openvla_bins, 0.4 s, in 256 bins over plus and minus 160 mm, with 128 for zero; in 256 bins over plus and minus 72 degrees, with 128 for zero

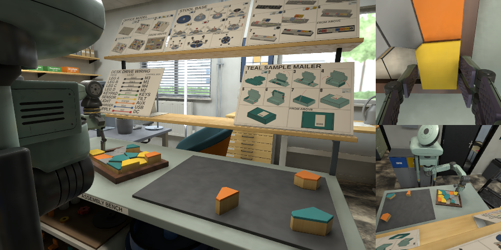R -383 101 875, -1 98 18, -69 12 -71, 57. Base. Camera 310, 1 -98 -18

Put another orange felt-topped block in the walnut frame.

135 107 118 128 128 128 122 128 128 128
